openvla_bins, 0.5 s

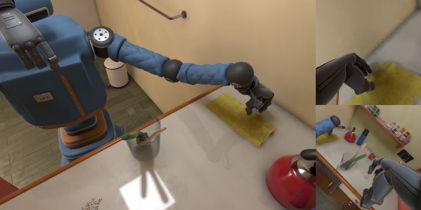R -280 -98 497, 5 67 74, 68 52 -52, 28, tips 17 16 108, 27 77 109, 6 44 75, -13 40 66. L 351 17 719, 8 66 75, -92 34 -20, 27, tips 17 -25 124, 25 -67 125, 6 -69 125, -15 -69 121. Camera 602, -5 -67 -74

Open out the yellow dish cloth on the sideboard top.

128 128 128 128 128 128 75 128 128 128 128 128 128 128 128 128 128 128 128 113 116 143 128 132 131 58 128 128 128 128 128 127 128 128 128 128 128 128
